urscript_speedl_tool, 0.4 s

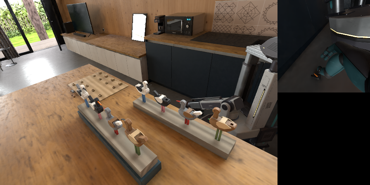R 683 1383 1571, 58 65 50, 65 1 -76, 31, tips 15 25 122, 24 70 122, 7 71 123, -8 32 78, -18 32 70. Base. Camera 1541, -6 54 84, 99 11 0

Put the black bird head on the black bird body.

speedl(in_tool([-0.064, 0.001, 0.055, 0.00, 0.00, 0.00]), a=5)
rq_move(171)
set_thumb([0.000, 0.000, 0.000])
set_index([0.000, 0.000, 0.000])
set_middle([0.000, 0.000, 0.000])
set_ring([0.000, 0.000, 0.000])
set_little([0.000, 0.000, 0.000])
set_base([0.000, 0.000, 0.000])
